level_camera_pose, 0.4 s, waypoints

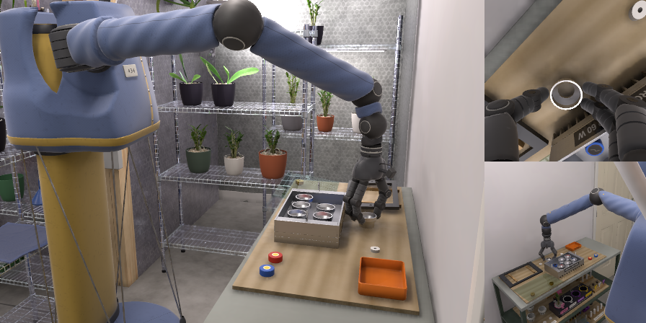R 364 500 1267, 0 100 0, -87 0 -49, 54, tips 0 -39 177, 15 38 178, -15 38 178. Base. Camera 551, 0 26 97, 100 1 0
R591625567500600500413500451054t500500500i500500500m500500500 B500500500

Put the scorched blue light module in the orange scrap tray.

R588611568500600500413500451054i500499500
